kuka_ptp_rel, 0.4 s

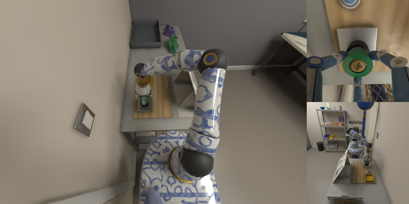R joints 18 53 65 106 -56 60 -169, 460 214 99, 0 1 -100, -50 -87 0, 51, tips 0 -34 146, 29 17 146, -30 17 146. Torso joints 583. Base. Head 0 57. Camera 10 151 753, 54 0 -84, 0 -100 0

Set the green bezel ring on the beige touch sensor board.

PTP_REL {A1 -0.02, A2 -0.09, A3 0.07, A4 -0.13, A5 0.09, A6 0.19, A7 -0.28}
GRIP(36.8)
